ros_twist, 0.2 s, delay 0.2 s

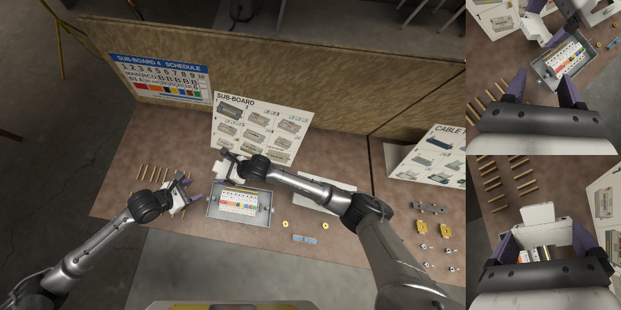R 424 26 176, 18 63 -75, 94 -33 -6, 89. L 336 142 231, 39 -63 -67, -84 -54 1, 56. Base. Head 0 69. Camera 216 0 891, 36 0 -93, 0 -100 0

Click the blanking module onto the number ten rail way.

right_twist: {linear: {x: -0.078, y: -0.076, z: 0.041}, angular: {x: 0.55, y: -0.23, z: 0.37}}
right_gripper: {position: 0.075}
left_twist: {linear: {x: 0.047, y: -0.065, z: 0.040}, angular: {x: -0.27, y: -0.11, z: -0.64}}
left_gripper: {position: 0.056}
cmd_vel: {linear: {x: 0.000, y: 0.000}, angular: {z: 0.00}}
head: {pan: 0.00, tilt: 0.00}
